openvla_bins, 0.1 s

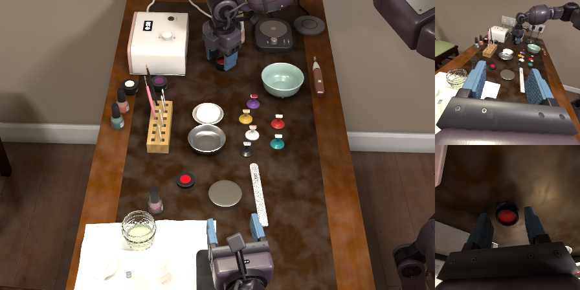R 11 -234 1598, -1 67 74, 71 52 -46, 54. L 26 143 1024, -17 -72 67, 98 -10 14, 66. Camera 1047, 2 -68 -73

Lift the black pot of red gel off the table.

128 128 128 128 128 128 146 128 128 128 128 128 128 180
